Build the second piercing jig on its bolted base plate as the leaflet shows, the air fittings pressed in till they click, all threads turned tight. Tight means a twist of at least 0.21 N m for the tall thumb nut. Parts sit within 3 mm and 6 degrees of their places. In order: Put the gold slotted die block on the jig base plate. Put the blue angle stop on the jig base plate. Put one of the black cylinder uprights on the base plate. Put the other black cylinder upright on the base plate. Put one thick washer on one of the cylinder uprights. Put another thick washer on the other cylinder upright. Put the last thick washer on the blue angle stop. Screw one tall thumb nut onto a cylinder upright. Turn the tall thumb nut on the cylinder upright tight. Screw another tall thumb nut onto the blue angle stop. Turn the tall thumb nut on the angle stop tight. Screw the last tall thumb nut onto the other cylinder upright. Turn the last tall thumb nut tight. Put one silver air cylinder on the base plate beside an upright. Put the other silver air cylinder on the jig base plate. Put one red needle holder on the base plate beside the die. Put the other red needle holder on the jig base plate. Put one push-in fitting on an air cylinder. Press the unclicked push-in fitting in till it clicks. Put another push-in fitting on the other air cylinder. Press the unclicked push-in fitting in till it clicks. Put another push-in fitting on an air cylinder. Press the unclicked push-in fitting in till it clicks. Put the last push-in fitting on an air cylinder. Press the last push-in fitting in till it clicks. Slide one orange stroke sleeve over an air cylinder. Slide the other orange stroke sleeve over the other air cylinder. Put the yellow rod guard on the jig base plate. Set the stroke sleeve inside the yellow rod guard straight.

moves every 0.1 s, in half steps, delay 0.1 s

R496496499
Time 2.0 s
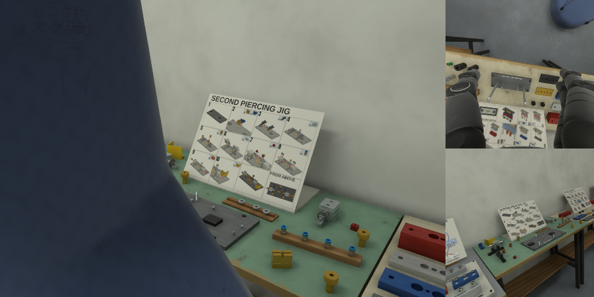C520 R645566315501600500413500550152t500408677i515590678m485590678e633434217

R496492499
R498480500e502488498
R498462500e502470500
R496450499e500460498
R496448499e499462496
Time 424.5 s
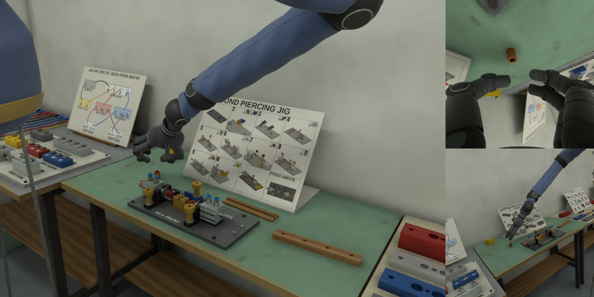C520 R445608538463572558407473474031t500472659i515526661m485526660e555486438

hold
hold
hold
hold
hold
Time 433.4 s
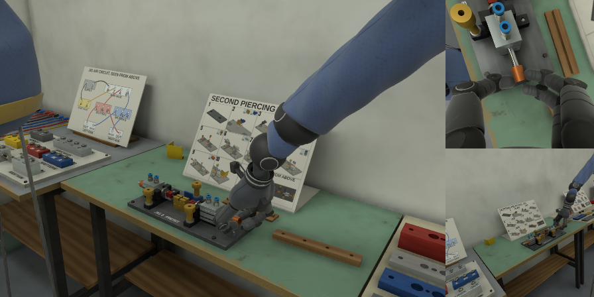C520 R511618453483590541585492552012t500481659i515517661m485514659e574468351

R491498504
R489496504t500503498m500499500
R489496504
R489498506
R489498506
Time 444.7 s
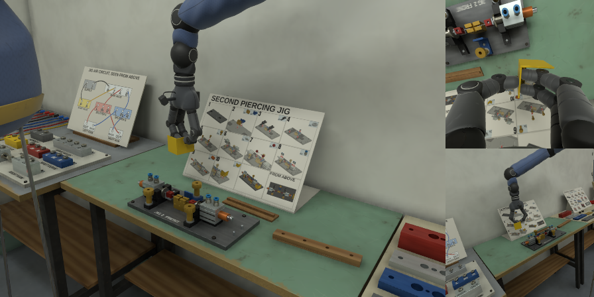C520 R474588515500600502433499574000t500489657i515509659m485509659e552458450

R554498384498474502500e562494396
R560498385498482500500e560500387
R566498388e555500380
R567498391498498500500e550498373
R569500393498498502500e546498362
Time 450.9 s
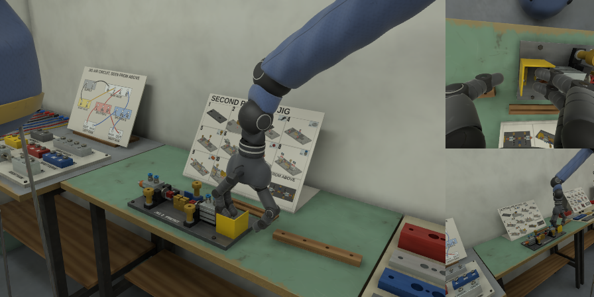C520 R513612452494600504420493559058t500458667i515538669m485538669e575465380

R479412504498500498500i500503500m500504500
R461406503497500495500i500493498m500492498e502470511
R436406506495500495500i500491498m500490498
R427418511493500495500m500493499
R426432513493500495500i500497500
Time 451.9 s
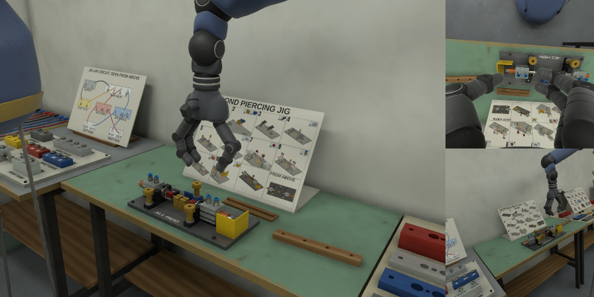C520 R490578456500600500419500559060t500458667i515541669m485541669e573454401

hold
hold
hold
R496496499
hold
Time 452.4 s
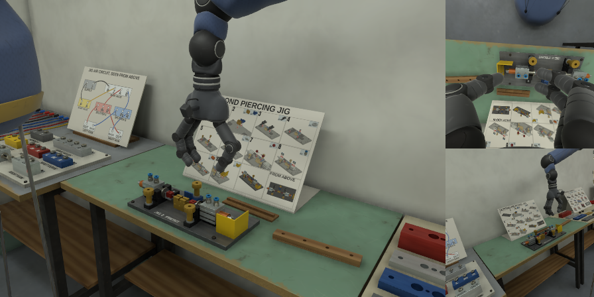C520 R490578456500600500419500559060t500458667i515541669m485541669e573454401

hold
hold
hold
hold
hold
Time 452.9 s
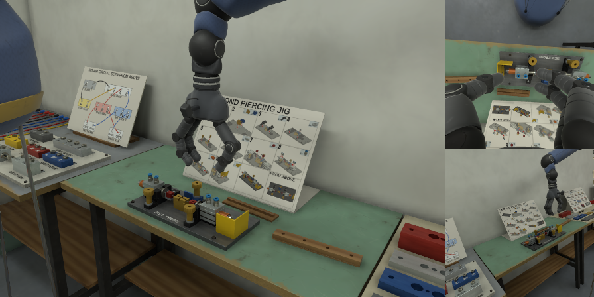C520 R490578456500600500419500559060t500458667i515541669m485541669e573454401

hold
hold
hold
hold
hold
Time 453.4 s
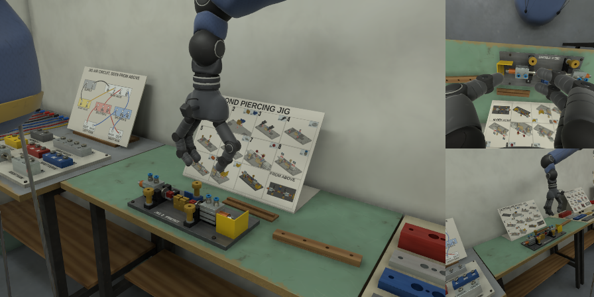C520 R490578456500600500419500559060t500458667i515541669m485541669e573454401

done
